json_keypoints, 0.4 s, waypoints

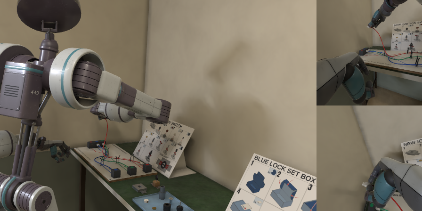R 763 180 1018, 46 63 -63, 84 -54 7, 1, tips 24 42 134, 27 71 136, 9 56 78. L 467 249 810, 27 -50 -82, -96 -10 -26, 10, tips 24 -37 134, 26 -79 136, 9 -54 93. Base. Camera -975 -980 1481, 90 41 -17, 42 -91 6
{"right": {"points": [707.0, 105.1, 1093.4, 753.8, 186.2, 1017.6, 771.3, 174.8, 1019.1], "thumb": [24.5, 42.3, 133.8], "index": [26.9, 70.9, 136.2], "middle": [8.7, 56.3, 78.1]}, "left": {"points": [434.1, 308.8, 908.7, 452.4, 247.1, 806.3, 480.9, 250.0, 813.9], "thumb": [24.1, -36.7, 133.7], "index": [26.3, -79.4, 135.5], "middle": [8.6, -54.3, 93.1]}, "base": [0.0, 0.0, 0.000]}

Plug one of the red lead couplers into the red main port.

{"right": {"points": [690.7, 80.0, 1149.5, 736.1, 160.0, 1071.8, 752.8, 149.0, 1072.8], "thumb": [26.5, 59.4, 125.7], "index": [30.1, 56.3, 127.7], "middle": [8.7, 56.4, 78.0]}, "left": {"points": [434.2, 308.6, 909.0, 452.5, 247.0, 806.6, 481.1, 250.0, 814.2], "thumb": [23.5, -36.8, 133.2], "index": [25.8, -79.1, 135.4], "middle": [8.5, -54.3, 92.8]}, "base": [0.1, 0.1, 0.000]}
